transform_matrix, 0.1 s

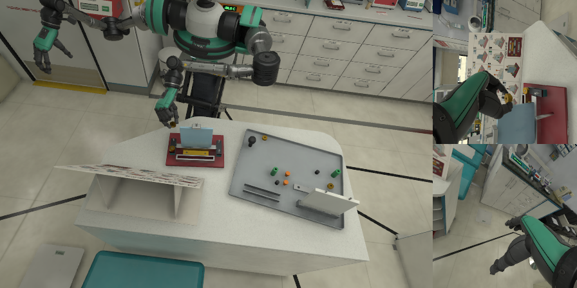R 399 -521 222, -1 0 -100, 98 -20 -1, 96, tips 15 -12 123, 21 106 124, 4 106 125, -13 107 122, -28 104 102. L 502 14 157, 32 48 -82, -86 52 -3, 10, tips 16 -29 124, 16 -62 126, 7 -45 63, -10 -42 56, -22 -42 51. Base. Camera 1013 278 868, -55 -8 -83, -26 96 8
right matrix: 0.198 0.980 -0.010 0.399 0.980 -0.198 -0.004 -0.521 -0.006 -0.009 -1.000 0.222; gripper: 0.096; thumb: 0.015 -0.012 0.123; index: 0.021 0.106 0.124; middle: 0.004 0.106 0.125; ring: -0.013 0.107 0.122; little: -0.028 0.104 0.102
left matrix: -0.409 -0.856 0.316 0.502 -0.710 0.516 0.479 0.014 -0.574 -0.028 -0.819 0.157; gripper: 0.010; thumb: 0.016 -0.029 0.124; index: 0.016 -0.062 0.126; middle: 0.007 -0.045 0.063; ring: -0.010 -0.042 0.056; little: -0.022 -0.042 0.051
base: 0.000 0.000 0.000

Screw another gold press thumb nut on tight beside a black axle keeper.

right matrix: 0.197 0.980 -0.010 0.399 0.980 -0.197 -0.003 -0.521 -0.005 -0.010 -1.000 0.222
left matrix: -0.405 -0.856 0.323 0.501 -0.712 0.516 0.477 0.009 -0.574 -0.037 -0.818 0.108; gripper: 0.000; thumb: 0.016 -0.039 0.121; index: 0.017 -0.051 0.122; ring: -0.011 -0.042 0.056; little: -0.021 -0.042 0.051
